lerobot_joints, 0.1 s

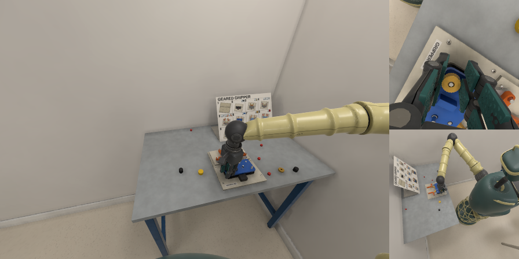R joints 121 47 60 131 102 71 -44, 544 -140 61, 0 0 -100, 86 51 0, 26. Torso joints 559. Base. Camera 139 3 576, 82 3 -57, 4 -100 0
{"j1.pos": 121.0, "j2.pos": 46.7, "j3.pos": 59.7, "j4.pos": 131.2, "j5.pos": 101.7, "j6.pos": 71.5, "j7.pos": -43.7, "grip.pos": 23, "t1.pos": 559.2, "forward.pos": 0.0, "left.pos": 0.0, "turn_left.pos": 0.0}

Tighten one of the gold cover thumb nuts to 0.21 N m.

{"j1.pos": 122.6, "j2.pos": 45.6, "j3.pos": 57.5, "j4.pos": 130.4, "j5.pos": 102.5, "j6.pos": 69.9, "j7.pos": -18.0, "grip.pos": 0, "t1.pos": 559.1, "forward.pos": 0.1, "left.pos": 0.0, "turn_left.pos": 0.0}
